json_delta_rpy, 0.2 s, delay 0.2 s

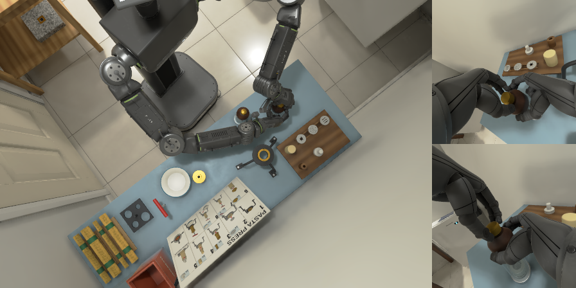R 560 139 125, -32 85 -42, 94 35 0, 46, tips 14 10 104, 21 68 105, 6 69 105, -8 37 47, -19 35 42. L 560 140 166, 0 0 -100, -84 -55 0, 29, tips 13 -19 105, 20 -60 105, 5 -60 105, -8 -34 55, -18 -33 50. Base. Camera 525 -231 1255, -5 7 -100, 75 66 0

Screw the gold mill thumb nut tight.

{"right": {"grip": 0.39, "thumb": {"thumb_x": -1.4, "thumb_y": -9.1, "thumb_z": 5.1}, "index": {"index_x": 0.6, "index_y": 5.5, "index_z": 1.1}, "middle": {"middle_x": 0.0, "middle_y": 6.6, "middle_z": 3.0}}, "left": {"grip": 0.33, "thumb": {"thumb_x": 0.1, "thumb_y": -2.3, "thumb_z": 0.0}, "index": {"index_x": 0.0, "index_y": 1.4, "index_z": 0.5}, "middle": {"middle_x": 0.0, "middle_y": 1.8, "middle_z": 0.1}}}
